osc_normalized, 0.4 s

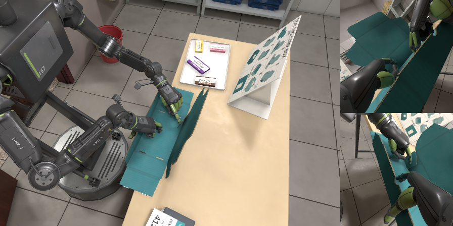R 456 -34 822, -5 -7 -100, 79 61 -8, 96, tips 15 -16 120, 24 106 124, 6 107 125, -10 40 66, -21 39 60. L 544 102 809, 38 -29 -88, -69 54 -48, 0, tips 33 -78 94, 30 -111 121, 5 -40 64, -10 -37 59, -22 -37 54. Base. Camera 706 -499 1759, -16 53 -83, 96 29 0

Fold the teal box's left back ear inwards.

[0.000, 0.000, 0.000, 0.000, 0.000, 0.000, -0.99, 0.000, 0.000, 0.000, 0.000, 0.000, 0.000, -0.002, -0.011, 0.000, 0.000, 0.000, 0.000, 0.000, 0.000, 0.000, 0.003, -0.003, 0.000, 0.001, 0.002, 0.006, 1.00, 0.000, 0.000, 0.000, -0.002, 0.009, 0.000, 0.000, 0.000, 0.000, 0.000, 0.000, 0.000, 0.000, 0.000, 0.000, 0.000, 0.000, 0.000]
